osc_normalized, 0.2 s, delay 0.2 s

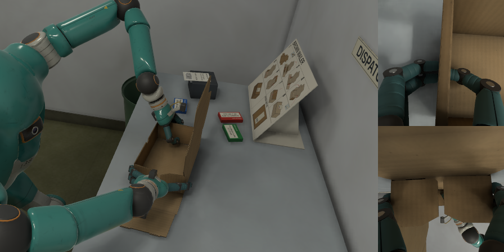R 536 -52 833, 15 85 -51, -99 16 -2, 126, tips 0 -87 138, 12 86 139, -12 89 137. L 578 163 813, 53 -8 -84, -16 -99 0, 4, tips 0 12 127, 12 -9 130, -12 -9 130. Base. Camera 579 -760 1537, 2 81 -58, 99 6 12

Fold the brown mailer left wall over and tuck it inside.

[0.000, 0.000, 0.000, 0.000, 0.000, 0.000, -1.00, 0.000, 0.000, 0.000, 0.000, 0.000, 0.000, 0.000, 0.011, -0.008, 0.002, 0.004, -0.003, 0.018, -0.051, -0.005, 1.00, 0.000, 0.000, 0.000, 0.000, 0.006, -0.006, 0.000, 0.000, 0.000, 0.000, 0.000, 0.000]
